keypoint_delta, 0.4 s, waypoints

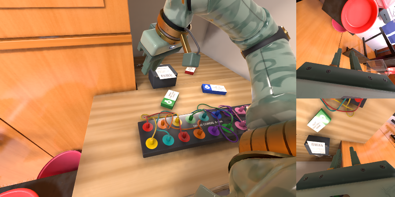R 5 158 321, -33 86 39, -75 1 -66, 26. L -398 162 -42, -33 87 37, -74 0 -67, 26. Base. Head -42 41. Camera 335, 0 66 75, 100 0 0

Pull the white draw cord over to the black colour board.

R503504543511504501496504486 L500500500 B500500500
